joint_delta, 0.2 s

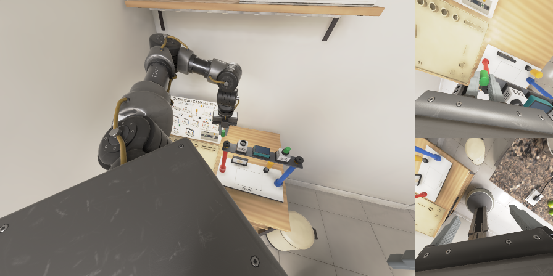R joints 128 27 -92 137 -74 35 -156, 352 -160 536, 0 0 -100, 0 -100 0, 110. L joints 107 65 -118 118 -76 0 13, 421 437 323, 1 0 -100, 79 -61 0, 19. Torso joints 920. Base. Head 58 49. Camera 92 67 834, 35 56 -75, 85 -53 0

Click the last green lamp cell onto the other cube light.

R500500500500500499500500 L552428482540509543604481 B500500500 E499500
